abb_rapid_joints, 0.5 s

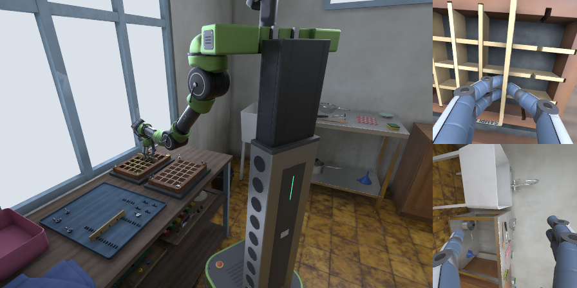R joints 48 2 131 0 -100 0, 432 -609 306, 65 -71 -28, 19 -21 96, 126, tips 0 -75 146, 12 74 147, -12 74 147. L joints 17 34 59 33 -84 104, 672 349 67, -4 9 -99, 53 -84 -10, 1, tips 0 9 145, 12 -9 147, -12 -9 147. Torso joints 620. Base. Camera -654 619 721, 79 -46 -40, -51 -86 -1
T_ROB_R: MoveAbsJ [48.2,2.3,131.2,0.4,-99.5,-0.1], vmax, fine, tool0;
T_ROB_R: g_MoveTo 126.1;
T_ROB_R: Set_thumb [0.0,-74.9,145.6];
T_ROB_R: Set_index [11.5,73.7,146.7];
T_ROB_R: Set_middle [-11.5,73.7,146.7];
T_ROB_L: MoveAbsJ [16.5,34.3,59.5,32.8,-83.8,104.4], vmax, fine, tool0;
T_ROB_L: g_MoveTo 1.0;
T_ROB_L: Set_thumb [0.0,9.4,145.0];
T_ROB_L: Set_index [11.5,-8.7,146.7];
T_ROB_L: Set_middle [-11.5,-8.7,146.8];
Set_torso [619.5];
Set_base [0.0,0.0,0.0];

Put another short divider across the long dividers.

T_ROB_R: Set_index [11.5,73.6,146.8];
T_ROB_R: Set_middle [-11.5,73.6,146.8];
T_ROB_L: MoveAbsJ [16.6,34.2,59.3,32.8,-83.6,104.3], vmax, fine, tool0;
T_ROB_L: g_MoveTo 0.0;
T_ROB_L: Set_thumb [0.0,10.4,145.0];
T_ROB_L: Set_index [11.5,-9.7,146.7];
T_ROB_L: Set_middle [-11.5,-9.8,146.9];
